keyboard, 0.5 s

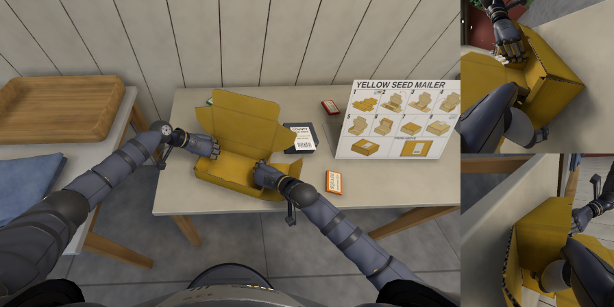R 127 654 381, 16 61 77, -99 4 17, 0, tips 17 44 121, 22 56 126, 5 52 125, -13 50 121, -27 49 109. L -88 652 459, 16 88 45, -95 1 31, 34, tips 15 -22 124, 21 -76 125, 4 -67 125, -13 -69 122, -28 -71 109. Base. Head 0 55. Camera 686, 0 82 58, 100 0 0

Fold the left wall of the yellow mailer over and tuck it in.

L> a4 f2 w3 i4 q1 l11 x22 thumb 1 -11 -2 index 0 8 0 middle 0 7 0 ring 0 5 0 little 0 5 0
